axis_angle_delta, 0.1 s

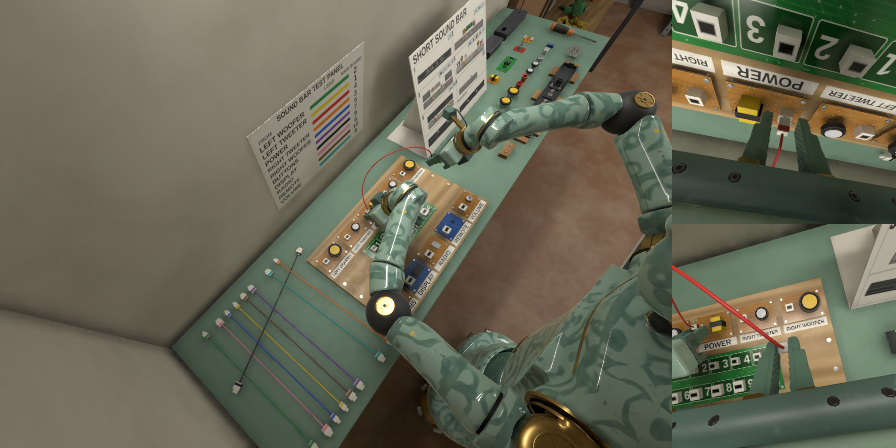R 647 -175 173, 51 8 -86, 16 -99 0, 11. L 690 24 49, 51 9 -86, -17 99 0, 26. Base. Camera 357 392 869, 40 -28 -87, -66 -75 -6

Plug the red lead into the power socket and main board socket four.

right position: 0.0 0.0 0.0; gripper: 0.0
left position: -0.2 0.1 0.5; rotation: 0.01 0.55 -0.84 0.1
base: 0.0 0.0 0.0
